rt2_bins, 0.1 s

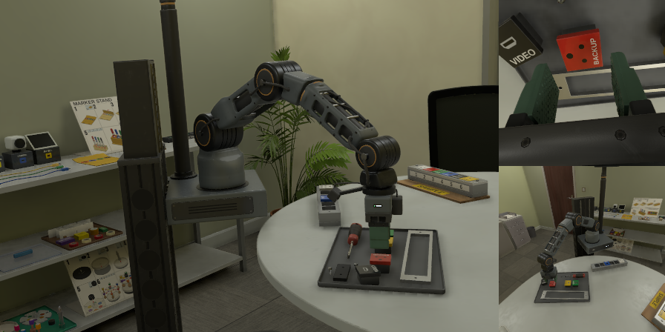R 378 -489 79, 1 -1 -100, 38 92 -1, 53. Base. Camera 11 -1572 483, 8 98 -20, 99 -10 -7

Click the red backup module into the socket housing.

0 128 128 121 130 127 128 111 128 128 128
